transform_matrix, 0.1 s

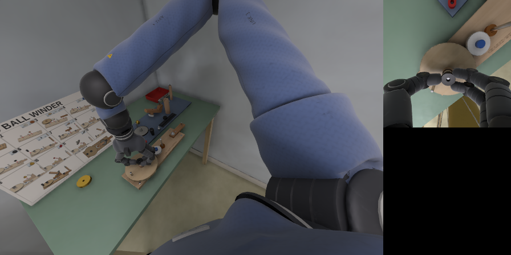R 496 33 66, -1 1 -100, -28 -96 0, 19, tips 0 -22 158, 15 20 160, -15 18 160. Base. Camera 129 -40 577, 63 -32 -70, -45 -89 0
matrix: 0.961 -0.276 -0.013 0.496 -0.276 -0.961 0.007 0.033 -0.014 -0.003 -1.000 0.066; gripper: 0.019; thumb: 0.000 -0.022 0.158; index: 0.015 0.020 0.160; middle: -0.015 0.018 0.160
base: 0.000 0.000 0.000

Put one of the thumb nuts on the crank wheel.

matrix: 0.755 -0.656 -0.014 0.497 -0.656 -0.755 0.007 0.033 -0.015 0.004 -1.000 0.067; gripper: 0.004; thumb: 0.000 -0.016 0.155; index: 0.015 0.012 0.157; middle: -0.015 0.013 0.157
